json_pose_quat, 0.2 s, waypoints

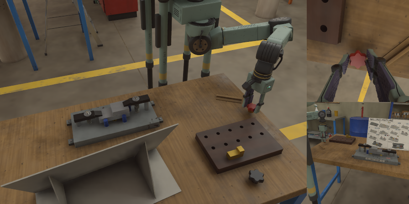R 625 39 42, 0 0 -100, -99 -16 0, 40. Base. Camera 1218 -601 731, -72 26 -65, 36 93 -2
{"arm": {"position": [0.625, 0.039, 0.042], "rotation": [0.002, 0.763, -0.647, 0.000], "gripper": 0.040}, "base": [0.000, 0.000, 0.000]}

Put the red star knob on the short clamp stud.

{"arm": {"position": [0.617, 0.008, 0.064], "rotation": [0.000, 0.803, -0.596, 0.000], "gripper": 0.029}, "base": [0.000, 0.000, -0.001]}
